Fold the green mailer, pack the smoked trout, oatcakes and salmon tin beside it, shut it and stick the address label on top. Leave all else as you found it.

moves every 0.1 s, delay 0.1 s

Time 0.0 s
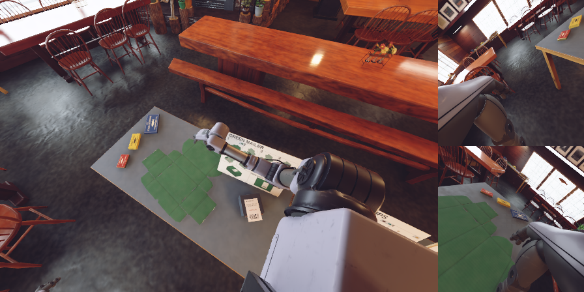C561 R480691357500600500413500550096t515488623i526605624m505606625r484606622l460602603e566649297 L357687195500600500587500450096t515512623i526395624m505394625r484394622l460398603e456641162 E440561

hold
R502501497 L503501502500501500500
R512505481500498498500 L518506512498507500500
R522510463500497497500 L535513523497514499500
R528513455500497496500 L544517526496517499500
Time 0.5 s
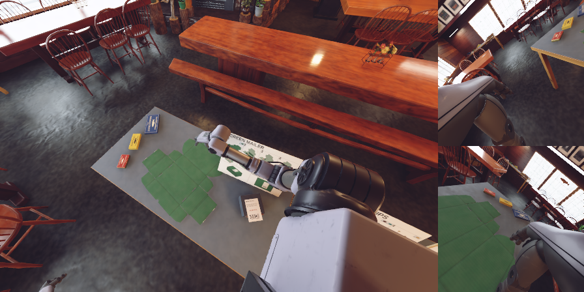C561 R482692354501600500413501549096t515488623i526605624m505606625r484606622l460602603e569649294 L360688197500600499584500446096t515512623i526395624m505394625r484394622l460398603e458642163 E440561

R527513455500497496500 L544516527496518499500
R526512455500496496500 L543515528496518499500
R527513454500496496500 L544516529496518499500
R527513455500496496500 L543516528496517499500
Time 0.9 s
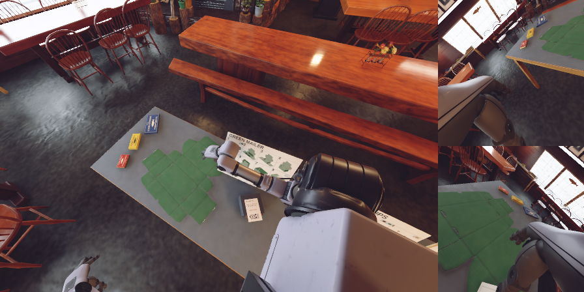C561 R496698332507600501410506544096t515488623i526605624m505606625r484606622l460602603e579651277 L382696210499600492565494424096t515512623i526395624m505394625r484394622l460398603e471649167 E440561

R527513455500496496500 L543515528496517499500
R527513455500497496500 L544515528496517499500
R527513454500497496500 L544516528496517499500
R527513455499496496500 L543516528496518499500
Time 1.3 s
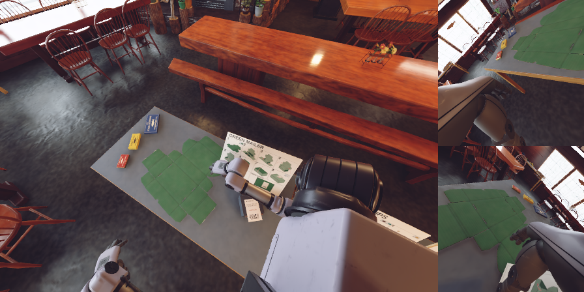C561 R508704312513599503409511539096t515488623i526605624m505606625r484606622l460602603e587649256 L401703222497599486543489410096t515512623i526395624m505394625r484394622l460398603e484652177 E440561

R525512458499496496500 L541514526497517499500
R516507474500498497500 L526508516498510499500
L507503505
R498500500
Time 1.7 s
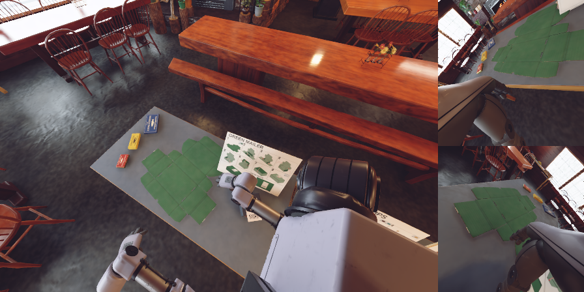C561 R517708298518598503408515535096t515488623i526605624m505606625r484606622l460602603e589643236 L415708231495598483525484404096t515512623i526395624m505394625r484394622l460398603e494653187 E440561

hold
hold
B502502496
B505507489
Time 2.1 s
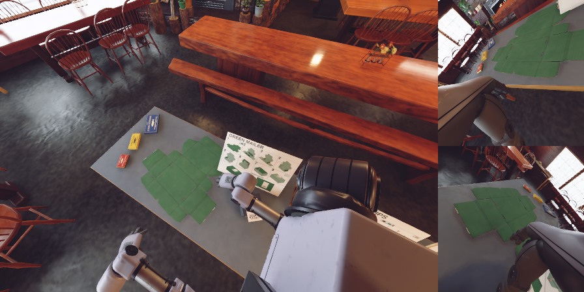C561 R517708298518598503408516535096t515488623i526605624m505606625r484606622l460602603e589643236 L414708231495598483525484404096t515512623i526395624m505394625r484394622l460398603e494653187 E440561

L499499500 B508512480
B512517472
B516521465
B519525459
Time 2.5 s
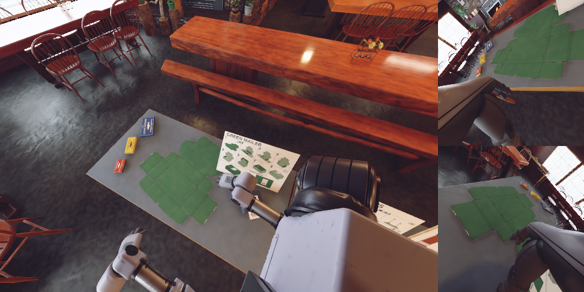C561 R517708298518598503408516535096t515488623i526605624m505606625r484606622l460602603e589643236 L414708231495598483525484404096t515512623i526395624m505394625r484394622l460398603e494652187 E440561

B522529451
B524532445
B527536439
B530539435
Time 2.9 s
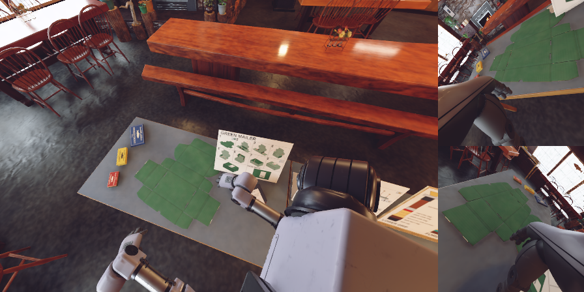C561 R517708298518598503408515535096t515488623i526605624m505606625r484606622l460602603e591643238 L414708231495598483525484405096t515512623i526395624m505394625r484394622l460398603e497653187 E440561

B533542429
B534543426
B536544423
B538547419
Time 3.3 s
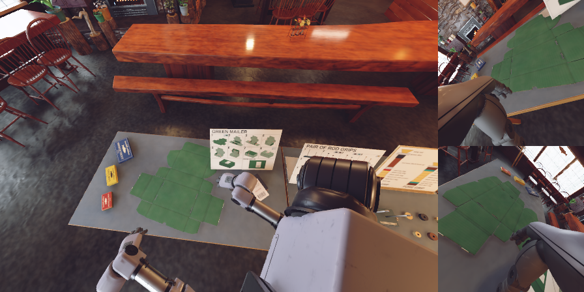C561 R517708298518598503408515535096t515488623i526605624m505606625r484606622l460602603e591643239 L414708231496598483525484405096t515512623i526395624m505394625r484394622l460398603e498652187 E440561

B538548418
B538548418
B539547418
B539547418
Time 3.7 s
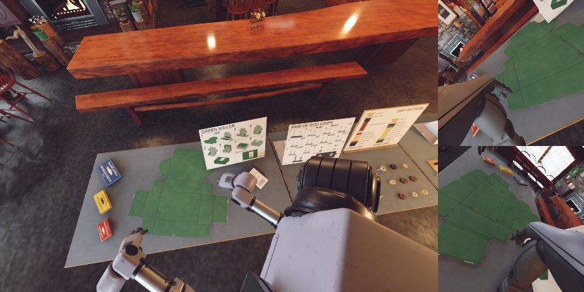C561 R517708298518598503408515535096t515488623i526605624m505606625r484606622l460602603e592643240 L414708231496598483525484405096t515512623i526395624m505394625r484394622l460398603e498652187 E440561

B537545421
B538544421
L500500500 B536542425
B533540431
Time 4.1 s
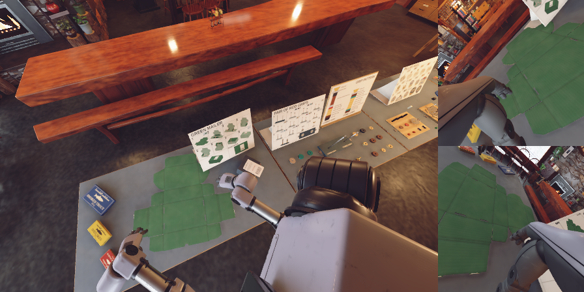C561 R517708298518598503408516535096t515488623i526605624m505606625r484606622l460602603e589643236 L414708231496598482525484405096t515512623i526395624m505394625r484394622l460398603e494652187 E440561

B530538434
B527535440
B524532446
B522529452
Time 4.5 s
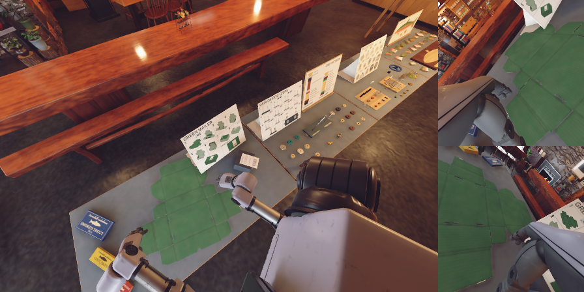C561 R517708298517598503408515535096t515488623i526605624m505606625r484606622l460602603e591643238 L414708231496598483525484405096t515512623i526395624m505394625r484394622l460398603e497653187 E440561

B519525458
B515520466
B511516473
B508511482
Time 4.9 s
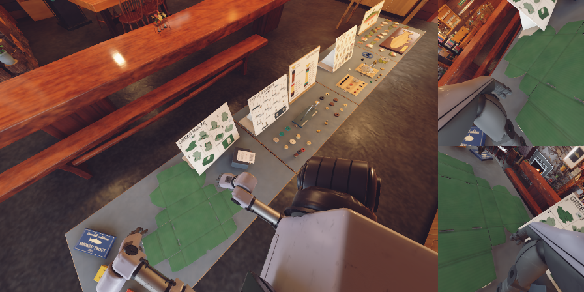C561 R517708298518598503408515535096t515488623i526605624m505606625r484606622l460602603e590643237 L414708231495598483525484404096t515512623i526395624m505394625r484394622l460398603e495653187 E440561

B504506490
hold
hold
hold
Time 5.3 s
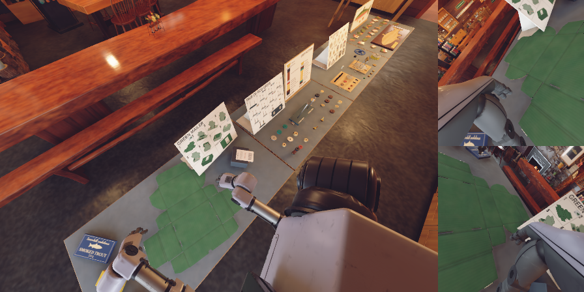C561 R517708298518598503408516535096t515488623i526605624m505606625r484606622l460602603e589643236 L414708231496598483525484404096t515512623i526395624m505394625r484394622l460398603e494653187 E440561

hold
hold
hold
E505501
E526506
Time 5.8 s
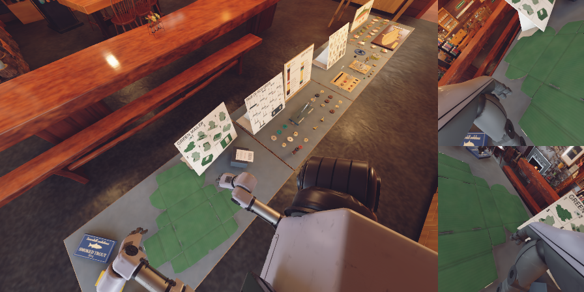C561 R517708298518598503408516535096t515488623i526605624m505606625r484606622l460602603e589643236 L414708231495598483525485404096t515512623i526395624m505394625r484394622l460398603e494653187 E440561

E558512
E589519
E606523
E605523
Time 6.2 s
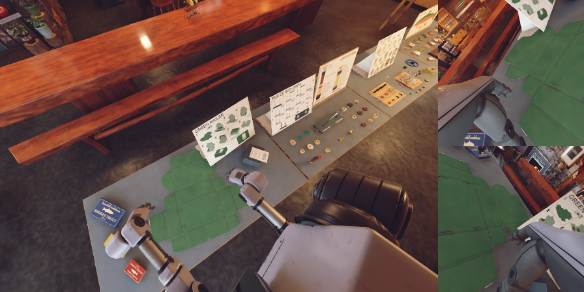C564 R533707294518598498420516558096t515488623i526605624m505606625r484606622l460602603e587642215 L417707255491598485500485401096t515512623i526395624m505394625r484394622l460398603e483652192 E455564

E583518
E549510
hold
hold
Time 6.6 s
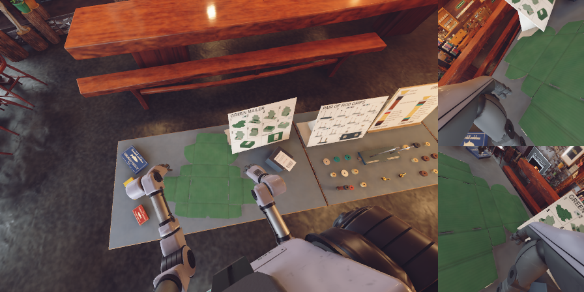C568 R551706282516598492444516581096t515488623i526605624m505606625r484606622l460602603e576641190 L428706284487598488467485407096t515512623i526395624m505394625r484394622l460398603e470651202 E474568

hold
hold
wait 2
R501515500 L501515500
R503531500 L503531499
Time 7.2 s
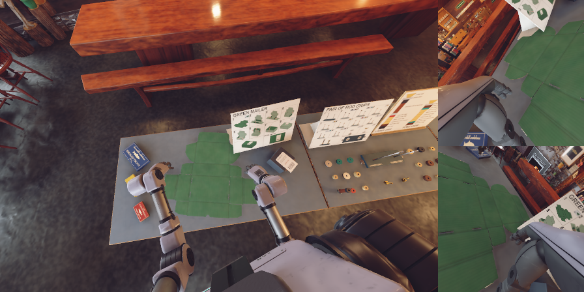C568 R552705281516598492445516582096t515488623i526605624m505606625r484606622l460602603e576641189 L429706285486598489466485407096t515512623i526395624m505394625r484394622l460398603e469650203 E475568

R504536499 L504537498500501500500
R504536499 L503536499
R503536499500501500500 L503535499
R502533500 L503533499
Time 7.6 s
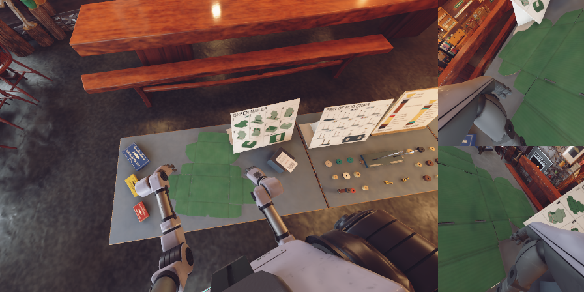C569 R553720281516598492445516582096t515488623i526605624m505606625r484606622l460602603e578642192 L430720285487598488465484408096t515512623i526395624m505394625r484394622l460398603e468650204 E475568

R502525500 L502526499
R500516500 L500516500
R499509499 L500509500
R498506498 L501506498
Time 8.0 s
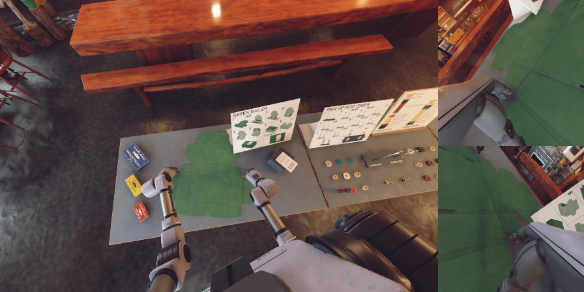C568 R554731281516598492446516582096t515488623i526605624m505606625r484606622l460602603e578644196 L431731284487598489465484408096t515512623i526395624m505394625r484394622l460398603e466650206 E475568

R497506495 L503506494
R495505491 L506505490
R499504483m500503501 L509505480m500497501
R506504477m500503501 L511504471497501500500
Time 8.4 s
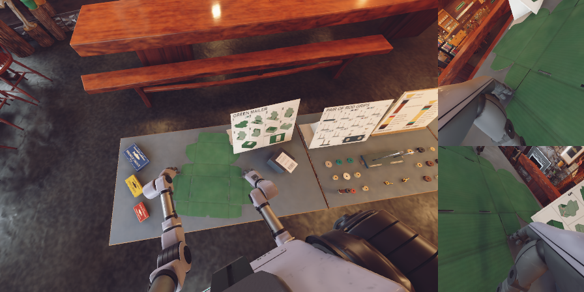C568 R552732281515599494446514583096t515488623i526605624m505605625r484606622l460602603e577644195 L432732284486599491465486407096t515512623i526394624m505394625r484394622l460398603e467650204 E475568

R510504474 L511504467
R510504474497500499500m500495502 L511505467m500505501
R510504475m500493502 L511505468m500506501
R510504474497500499500m500491502 L511504467497502500500m500508502
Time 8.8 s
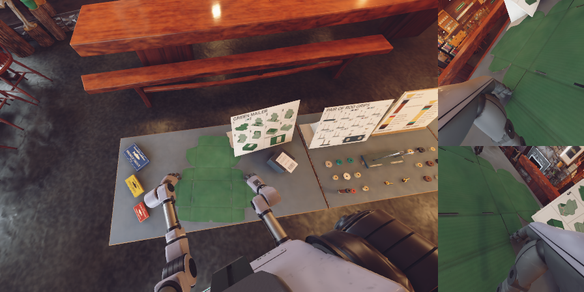C568 R555732273515599494446513583096t515488623i526607624m505613624r484606622l460602603e578641189 L436732273486599491465487407096t515512623i526395624m505388624r484394622l460398603e472652193 E475568

R510504473i500498501m500490502 L511504467
R510504474497500499500m500490502 L510504467m500507502
R510505475i500496501 L510505467m500507502
R510505474497501498500i500496502m500493501 L511505467497502500500m500508501
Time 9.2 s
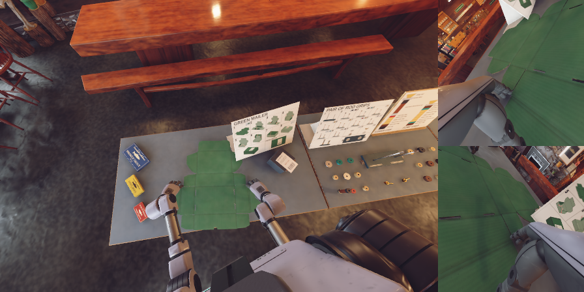C568 R558732264514599494446513583096t515488623i526608623m505607625r484606622l460602603e581636182 L439732262486599491464487408096t515512623i526394624m505391625r484394622l460398603e477652182 E475568

R511505473i499495502 L511505466
R511505473i499494502 L511505466m500507501
R511505473i499493502 L511504467i500502501
R510505473497501499500i499493502 L511504467497502499500m500505502
